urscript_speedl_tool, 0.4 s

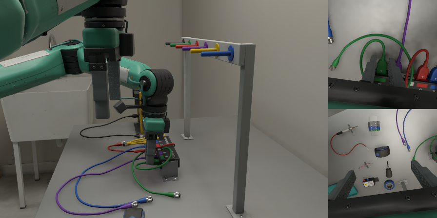R -95 119 485, 0 100 0, -1 0 100, 110. L -44 342 735, -11 99 -3, -15 1 99, 23. Camera 400, 0 27 96, 100 1 0

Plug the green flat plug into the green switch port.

speedl(in_tool([0.002, 0.000, -0.001, 0.00, 0.00, 0.00]), a=5) # right
rq_move(0) # right
speedl(in_tool([0.085, -0.002, -0.115, -0.02, -0.12, 0.00]), a=5) # left
rq_move(153) # left
